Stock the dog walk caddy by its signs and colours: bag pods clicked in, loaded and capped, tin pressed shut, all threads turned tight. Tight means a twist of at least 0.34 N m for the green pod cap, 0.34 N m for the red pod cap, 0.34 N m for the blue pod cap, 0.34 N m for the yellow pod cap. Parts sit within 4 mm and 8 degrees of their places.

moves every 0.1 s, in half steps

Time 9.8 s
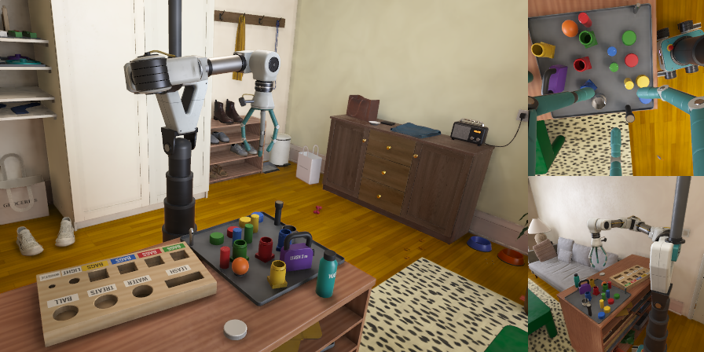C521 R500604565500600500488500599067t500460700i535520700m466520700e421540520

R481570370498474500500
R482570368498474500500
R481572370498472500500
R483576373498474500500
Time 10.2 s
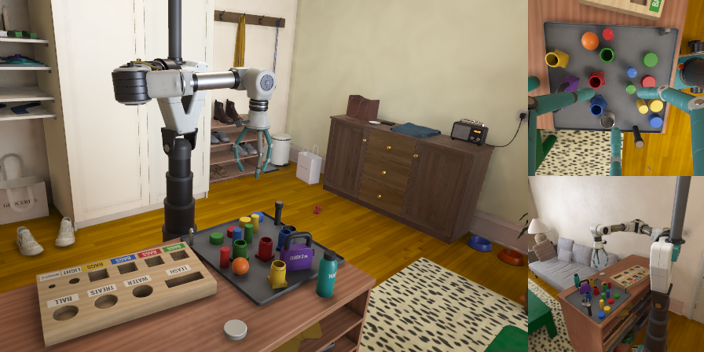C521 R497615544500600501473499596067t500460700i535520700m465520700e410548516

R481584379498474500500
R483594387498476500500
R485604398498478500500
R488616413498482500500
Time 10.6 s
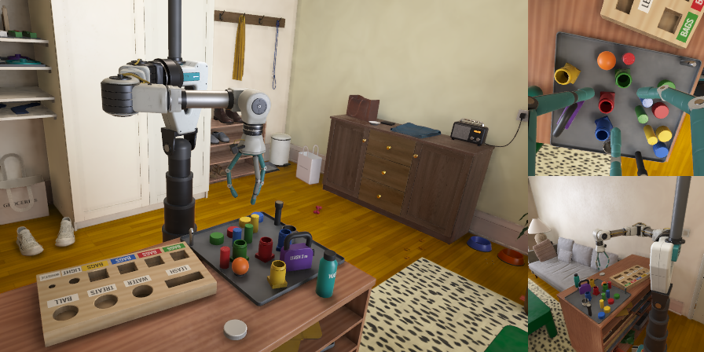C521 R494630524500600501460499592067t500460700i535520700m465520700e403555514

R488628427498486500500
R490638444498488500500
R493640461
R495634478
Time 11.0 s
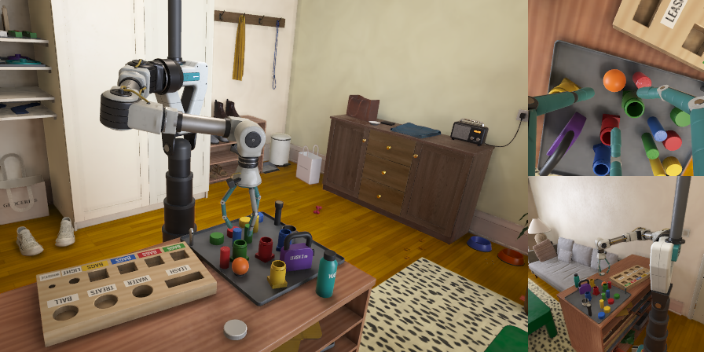C521 R493652514499600501454499589067t500460700i535520700m465520700e402565515

R498618489
R499590498499498498500e508536508
R500560502
R500532502
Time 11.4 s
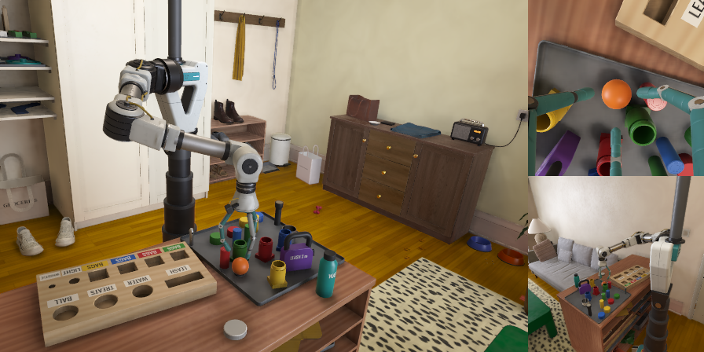C521 R492669512500600500453500588067t500460700i535520700m465520700e403572516

hold
hold
hold
hold
hold
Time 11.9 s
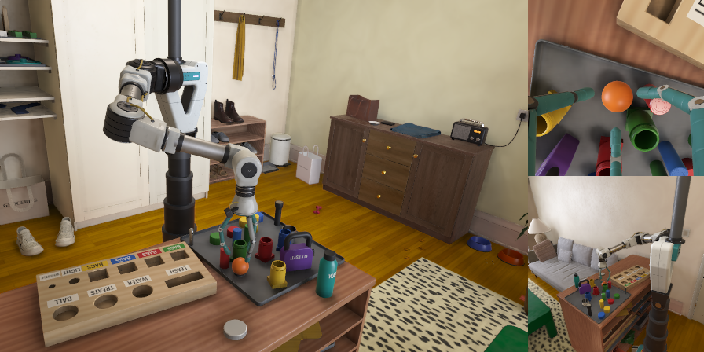C521 R492671512500600500453500588067t500460700i535520700m465520700e404573516

hold
R499496504
R499494506
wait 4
R499504504
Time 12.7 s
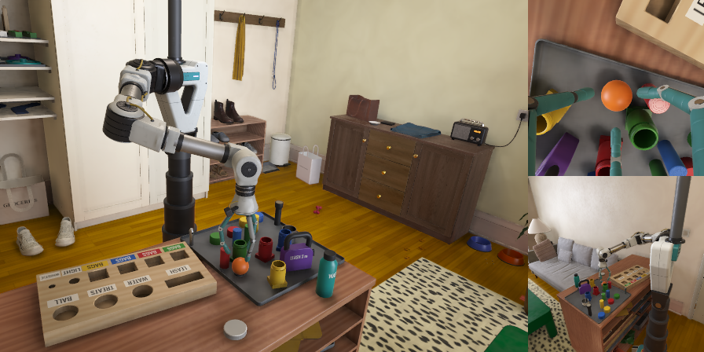C521 R492671512500600500453500588067t500460700i535520700m465520700e403573516

R499512504
R499528504
R500540502
R500544502
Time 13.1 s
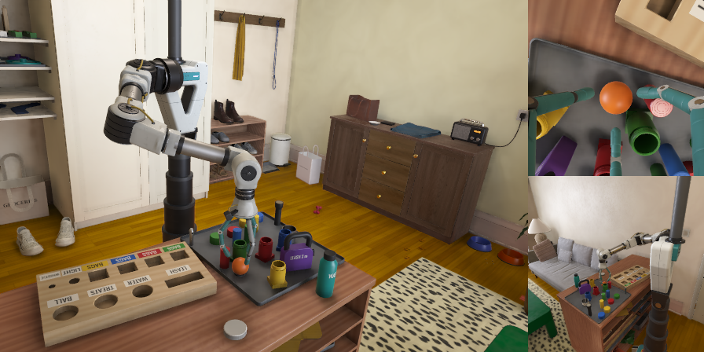C521 R492675512500600500453500588067t500460700i535520700m465520700e404575517

R500542502
R499534504
R501524504t500503500i497499500m503499500
R500516502t500505500i495497500m505497500
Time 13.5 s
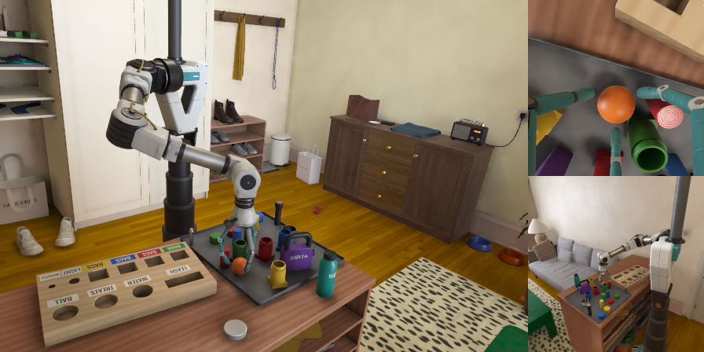C521 R492681512500600500453500588066t500460700i534520700m466520700e405578518

R500508502t500505500
Rt500505500i495497500m505497500
Rt500505500i495497500m505497500
Rt500505500i495497500m505497500
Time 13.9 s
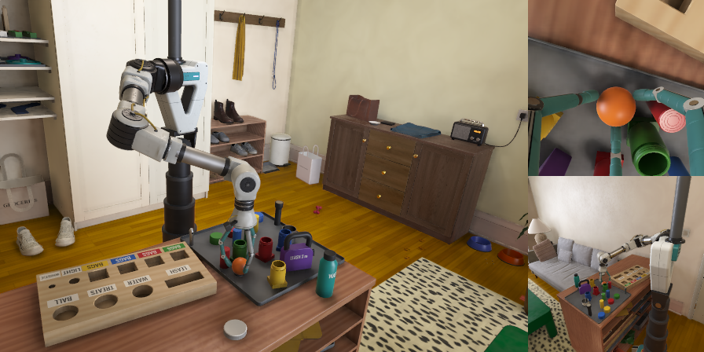C521 R492682512500600500453500588053t500467700i529516700m471516700e405578518

Rt500501499i498499499m502499499
Rt500506498i491495497m509495497
Rt500512497i484491495m516491495
R499492504t500515497i481489495m519489495
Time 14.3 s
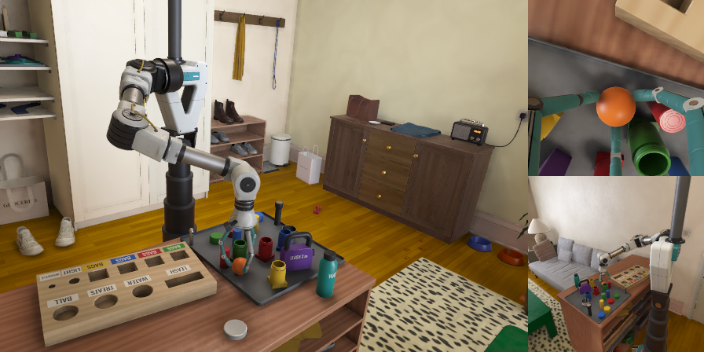C521 R492683512500600500453500588050t500468699i528516699m472516699e405578518

R499482504
R491466496
R478448480500502502500
R456440459500504502500
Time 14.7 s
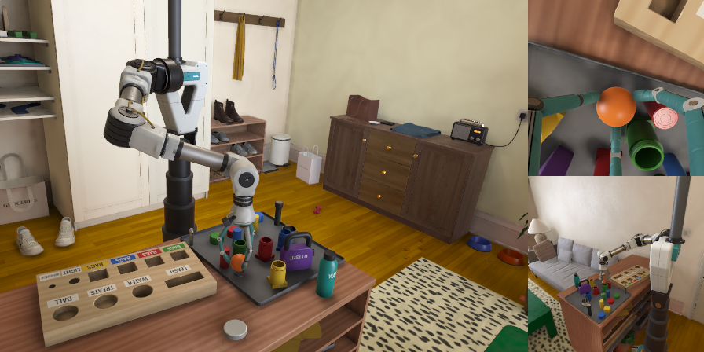C521 R491679511500600500453500588050t500469699i527516699m473516699e403577517

R435440437500506500500
R414450420500508500500e420464483
R403460407500508500500e417468487
R397470404500508500500e418470491
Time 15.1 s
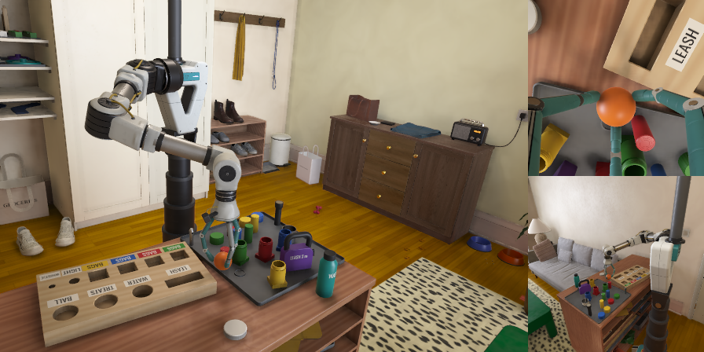C521 R477670497500600500457500590050t500469699i527516699m473516699e392571514

R396476402500508500500
R393482403500508502500
R390482406500508502500
R386484409500508502500
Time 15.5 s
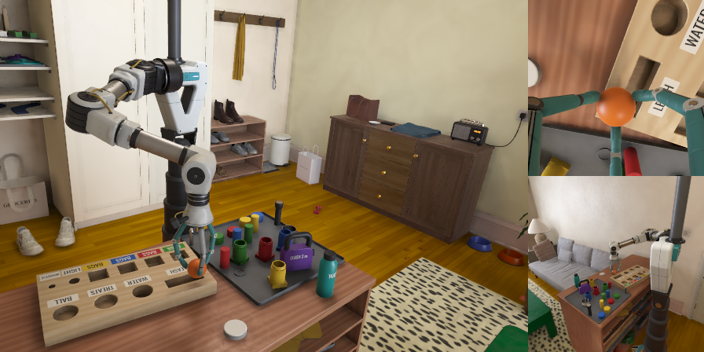C521 R462667483500600500460500592050t500469699i527516699m473516699e379568514

R383484413500508500500
R380484416500508500500
R379484422500508500500
R375482428498510501500e436482512
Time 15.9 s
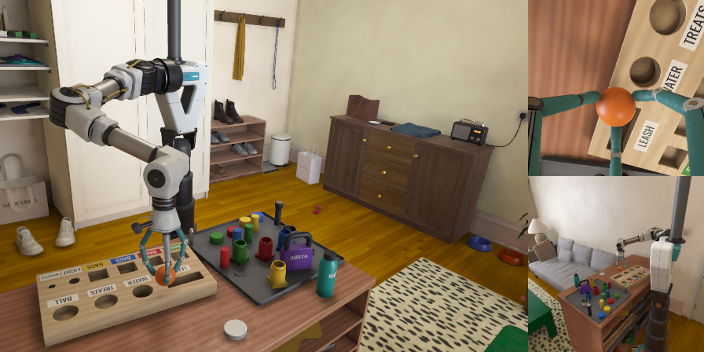C521 R443665469500600501464500593050t500469699i527516699m473516699e367565515

R372482431498510501500e440480513
R369482436498510501500
R366484442500508500500
R365486446500508500500
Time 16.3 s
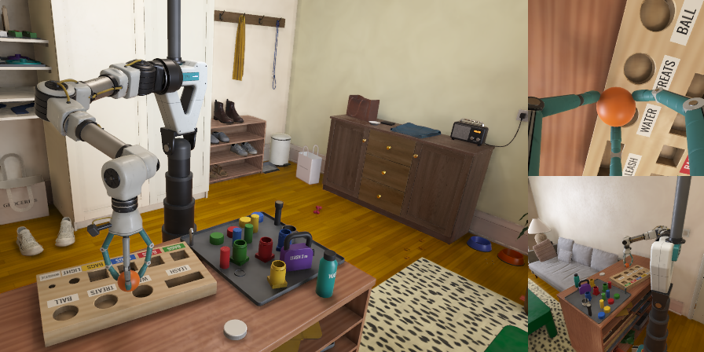C521 R422663458500600500469500595050t500469699i527516699m473516699e356562518

R364488448500508500500
R366494448500508500500
R368502450500508500500
R381516456498508501500
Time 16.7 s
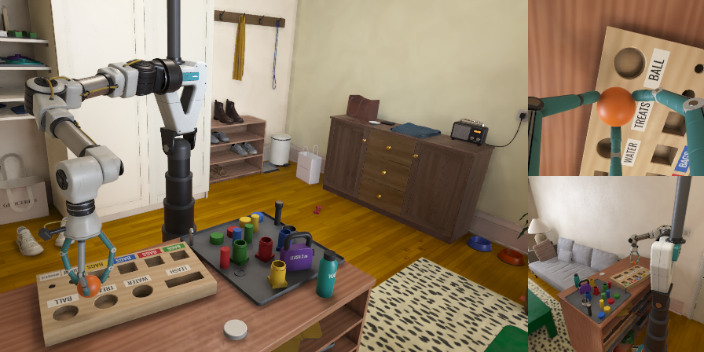C521 R397663448500600500474500597050t500469699i527516699m473516699e348561521

R403534465498506501500
R436542477i481490495m519490495
R465540490
R486530499
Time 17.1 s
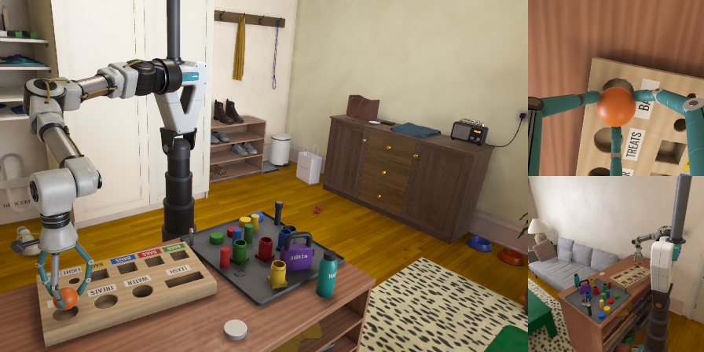C521 R387670444500600500476500597050t500469699i527516699m473516699e347562522

hold
hold
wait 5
R501496504
hold
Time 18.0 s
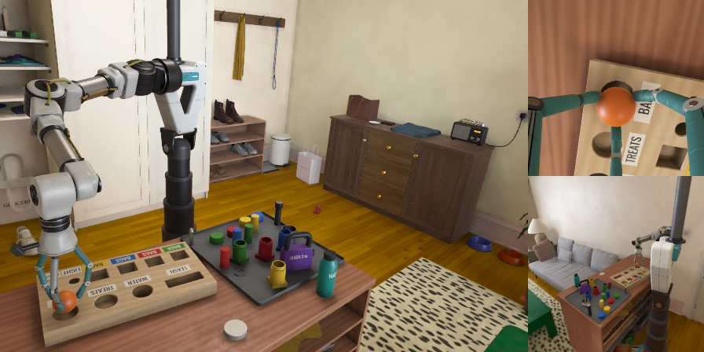C521 R387671444499600499476500597050t500469699i527516699m473516699e348563521

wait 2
R499502506500500498500
R497506505
R497510505
R499510504
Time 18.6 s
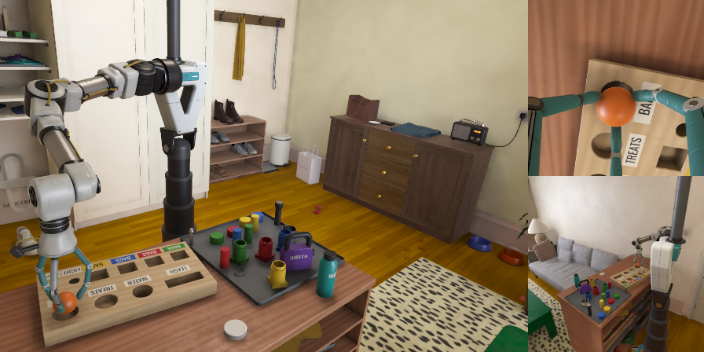C521 R386673444500600500476500597050t500469699i527516699m473516699e348563521

R501510504
R501510504
R501510504
R499510504
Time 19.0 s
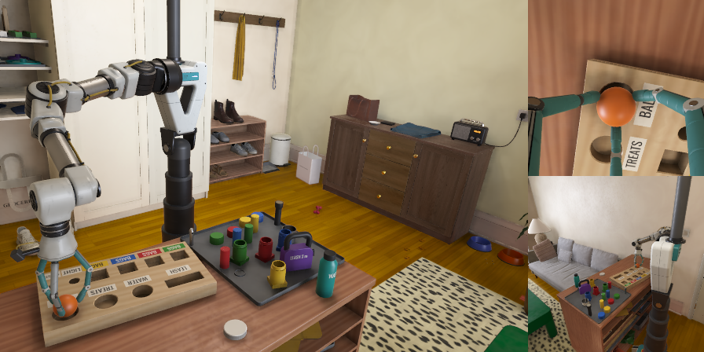C521 R386675444500600500476500597050t500469699i527516699m473516699e349564521

R499510504
R499510504
R499508504
R499506504
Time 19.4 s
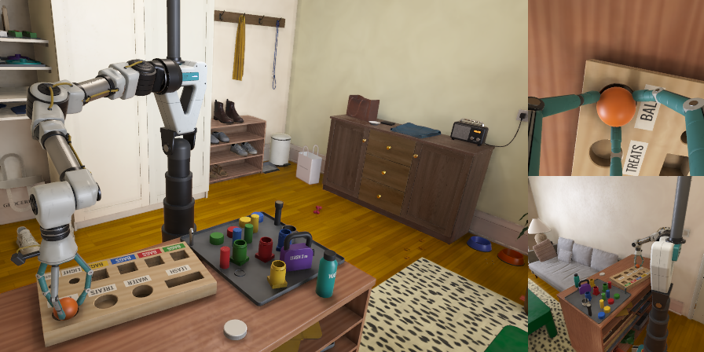C521 R386677444500600500476500597050t500469699i527516699m473516699e350565521

hold
R501498504
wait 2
Rt500507499i490495498m510495498
R499496504t500499500i500500501m500500501
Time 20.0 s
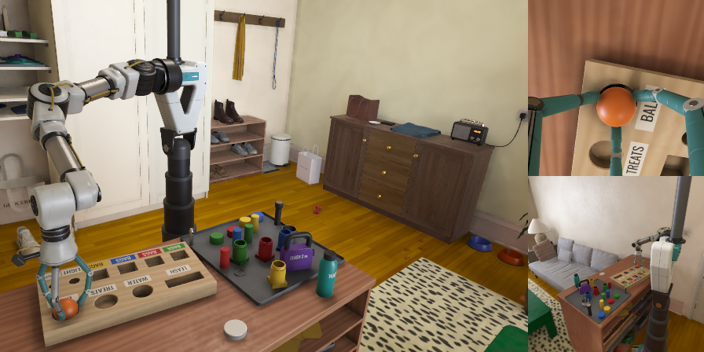C521 R386678444500600500476500597050t500469699i528516699m473516699e350565521

R499492504i501500500m499500500
R499490504t500498500i501501500m499500500
R499482504t500498500i501501499m499501499
R499468504t500498500i502501500m498501500e503490497
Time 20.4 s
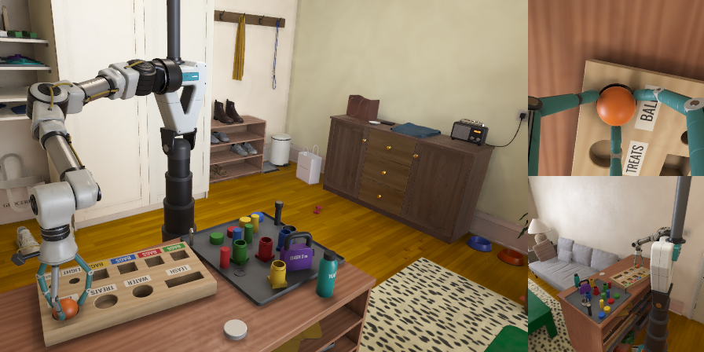C521 R386677444500600500476500597055t500467699i529517700m471517700e349565521

R501444504t500496500i503502500m496502500
R504424507t500497500i502501500m498501500
R516416518t500496500i503502500m497502500
R530422532
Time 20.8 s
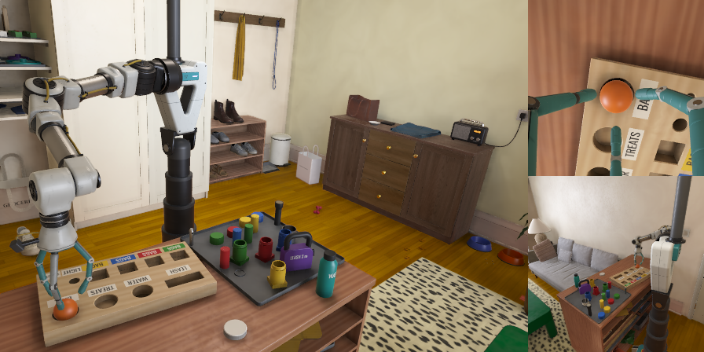C521 R387667444500600499476501597062t500462699i532519700m468519700e346561522

R555446554502498500500i502501500
R578468572
R597486586502496500500
R605494595500496500500
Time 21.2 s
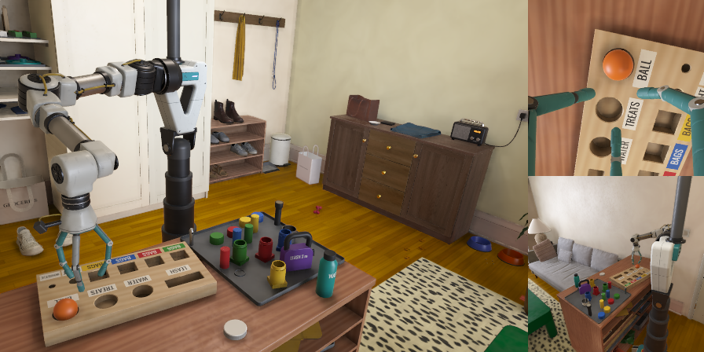C521 R398661454500600500475500597066t500461699i534520700m466520700e343559523

R608496599500494500500
R610498600
R612498600500496500500
R612498600500496500500e539508482
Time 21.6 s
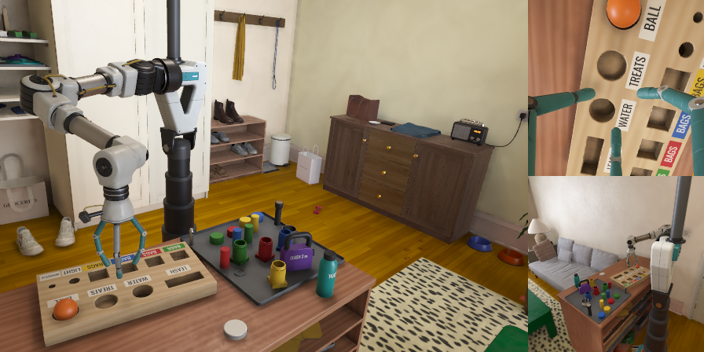C521 R416661469500600500473500596066t500461699i534520700m466520700e345560522

R612498600500494500500e543506481
R610498602
R610498600502496500500
R610500600502496499500
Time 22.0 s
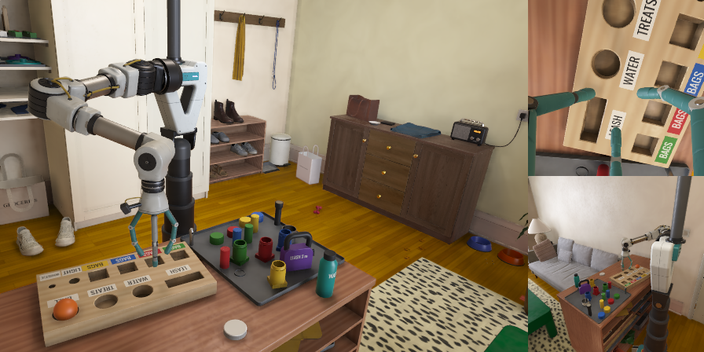C521 R434661485500600499470500595066t500461699i534520700m466520700e353561519

R610500600500494498500
R610500600
R610498602500496500500
R612498600500496500500e588516484
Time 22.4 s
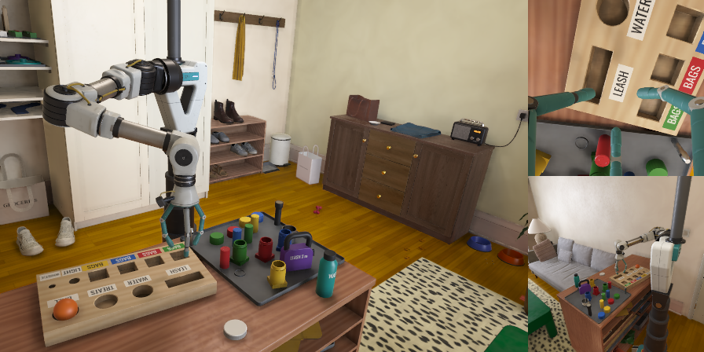C521 R452661500500600500468500595066t500461699i534520700m466520700e365565516

R612498600500496500500e598516486
R610498600500494500500e599516490
R610498600e602518495
R610498600500496498500e607520500
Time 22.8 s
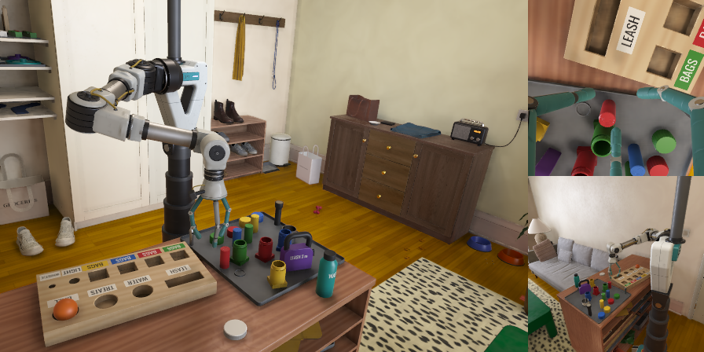C521 R470661516500600500465500594066t500461699i534520700m466520700e381568514

R611498598500496498500e610520505
R610500600500496500500e610522512
R610498600500494500500e617518517
R610498600
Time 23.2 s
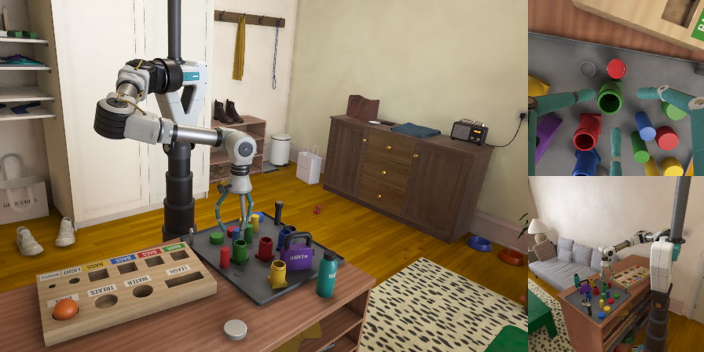C521 R486662529500600500463500593066t500461699i534520700m466520700e400571515

R610498600500496500500
R610498600500496498500
R610498600500496498500
R610500600500494498500
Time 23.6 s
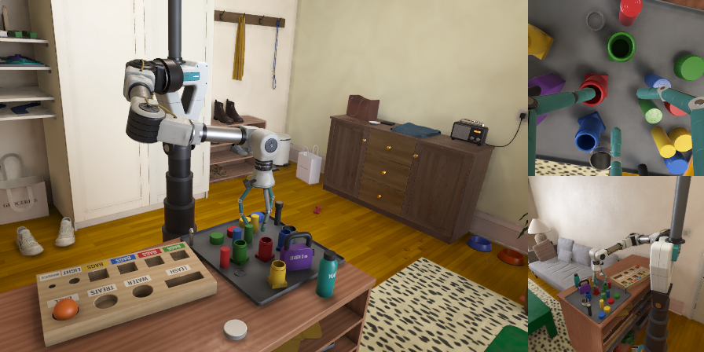C521 R507662547500600500461500592066t500461699i534520700m466520700e420574521

R610500600e617510560
R609500597500496500500e614506566
R603504594498496500500e607506570
R593512584498496500500
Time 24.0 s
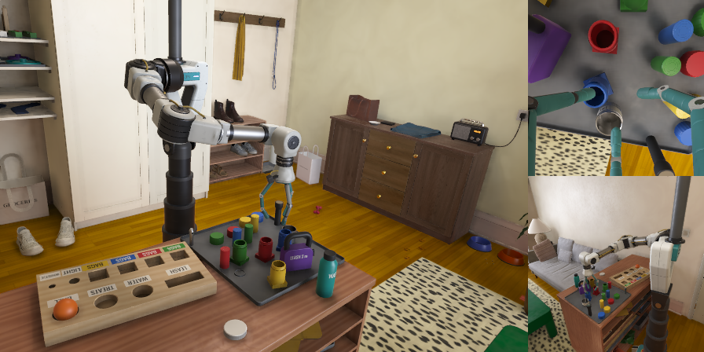C521 R524662562499600500458499591066t500461699i534520700m466520700e440575531

R571532566
R549548546500498498500
R527552527
R511544513
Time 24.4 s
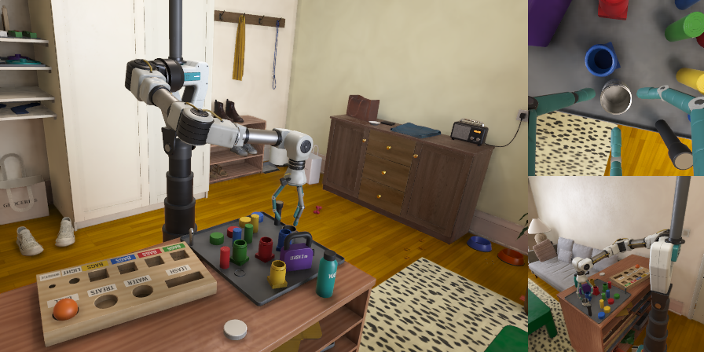C521 R534669571499600500457500590066t500461699i534520700m466520700e449579541

R503526507
hold
hold
R500500502
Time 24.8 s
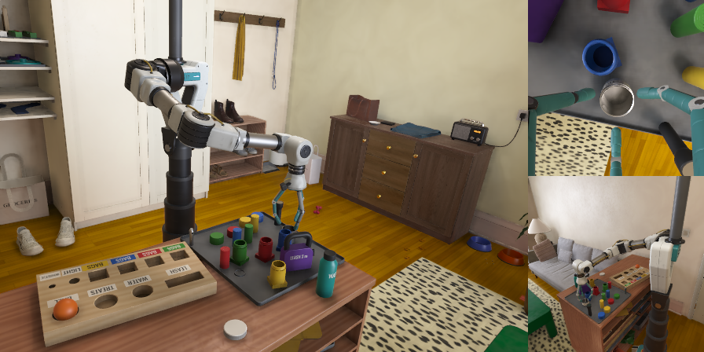C521 R535672572500600500457500590066t500461699i534520700m466520700e450581541

hold
hold
R499506504
R499516504
R497530503
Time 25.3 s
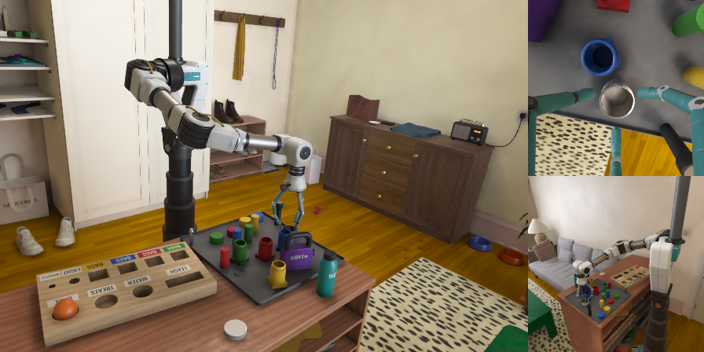C521 R535674572500600500457500590066t500461699i534520700m466520700e450582542

R498538501
R498536501
R500530502t500502501i498498500m502498500
R499520504t500504501i496497500m504497500
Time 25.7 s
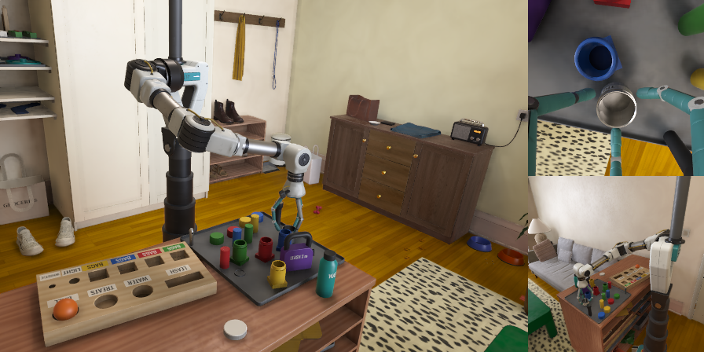C521 R534680572500600500457500590063t500462700i533519700m467519700e450585543

Rt500505500i496497500m504497500
Rt500506500i495498500m505498500
R500500502t500506500i495498500m505498500
Rt500505500i495498500m505498500
Rt500503499i496497499m504497499
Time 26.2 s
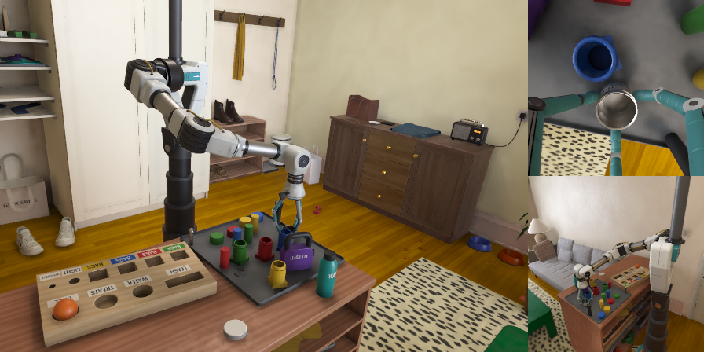C521 R535681572500600500457500590050t500469700i528516700m472516700e450586544

Rt500510497i487492496m513492496
Rt500518495i478487493m522487493
Rt500520495i475486492m525486492
Rt500519495
R500498502
Ri476485492m525485492
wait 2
R500488502
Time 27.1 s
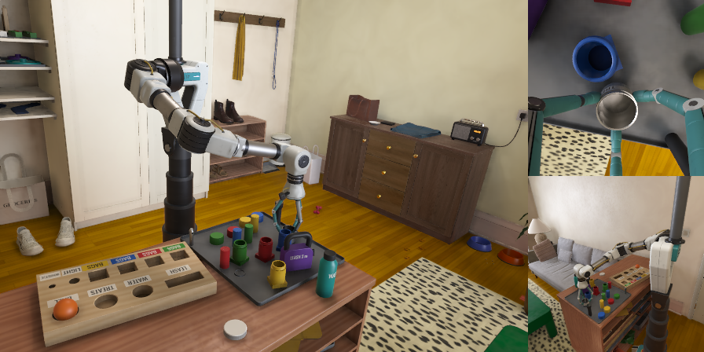C521 R535681571500600500457500590048t500471699i527516699m473516699e450586544

R500472502
R500442502e499468485
R498416501e499454479
R493398496
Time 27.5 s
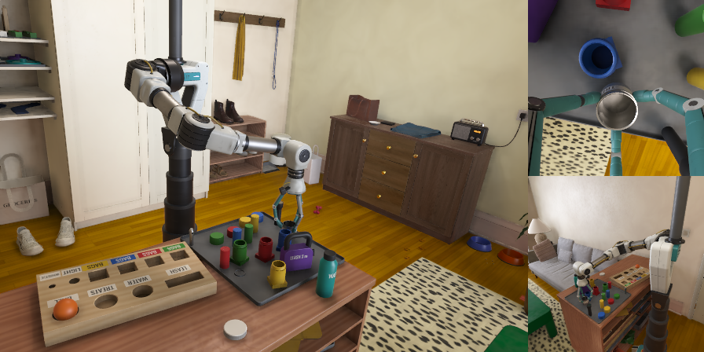C521 R535674571500600500457500590048t500471699i527516699m473516699e449582542

R484394488
R466414471
R444438452
R418468429
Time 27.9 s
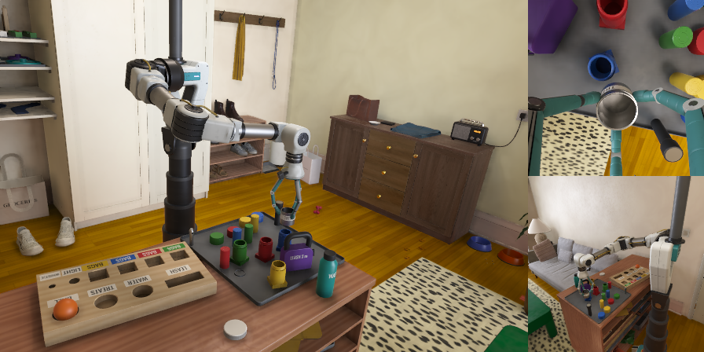C521 R531661568500600500457500590048t500471699i527516699m473516699e444575535

R401484415e398484429
R391494405
R387498402
R387498402
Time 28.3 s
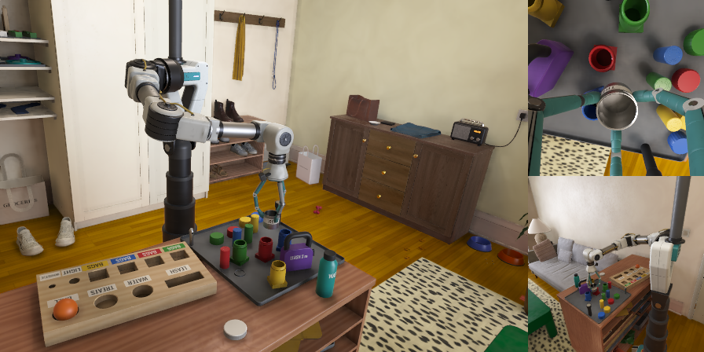C521 R514658552500600500457500590048t500471699i527516699m473516699e427573524

R386498401
R386498401
R386498401e372484466
R387498402e377478473
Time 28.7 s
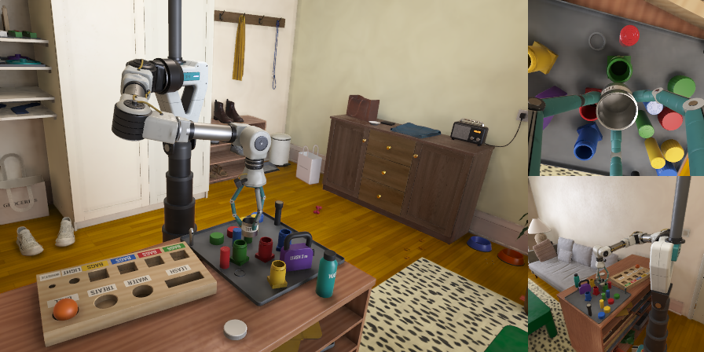C521 R497658538500600500457500590048t500471699i527516699m473516699e406571516

R387498402e379478480
R387498402e384478487
R386498401
R386498401i475486492m525486492
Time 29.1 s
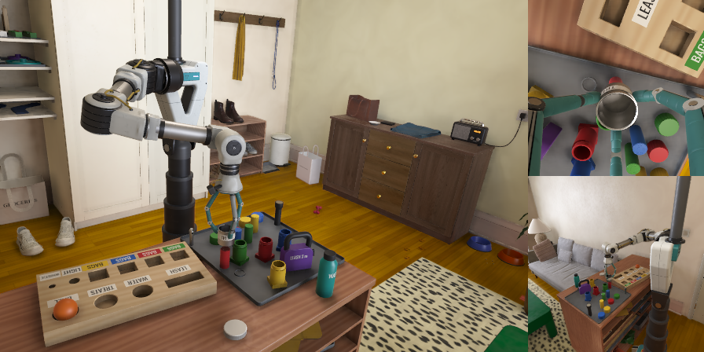C521 R479659521500600500457500590048t500471699i527516699m473516699e387567514

R387498402
R387498402
R387498402
R387498402
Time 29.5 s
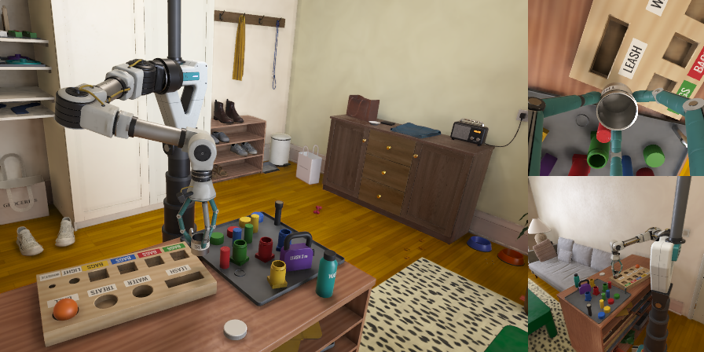C521 R458659503500600500457500590048t500471699i527516699m473516699e369565515

R387498402
R386498401
R386498401
R386496399
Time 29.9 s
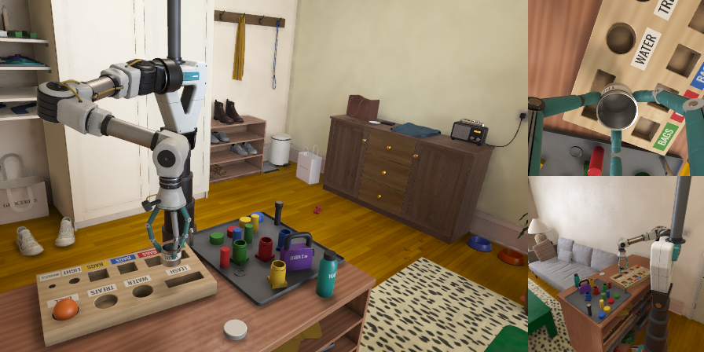C521 R442659489500600501457500590048t500471699i527516699m473516699e356563518

R388496400e449480517
R387498402
R387498402
R394502407
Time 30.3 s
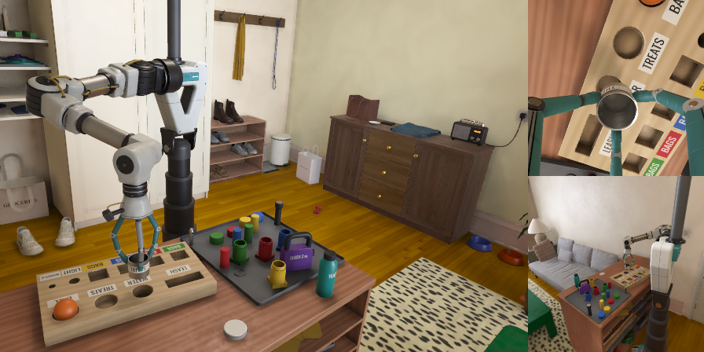C521 R422659470500600501457500590048t500471699i527516699m473516699e349560521

R402512417
R424532437
R448550457
R473552477
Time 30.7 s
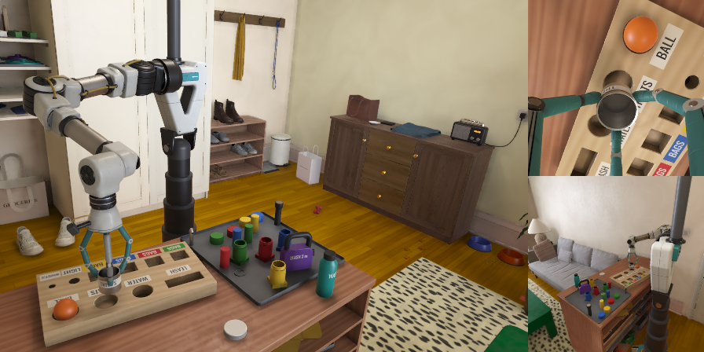C521 R408664458500600501457500590048t500471699i527516699m473516699e347561521

R488544491
R494526499
hold
R499502504498500500500
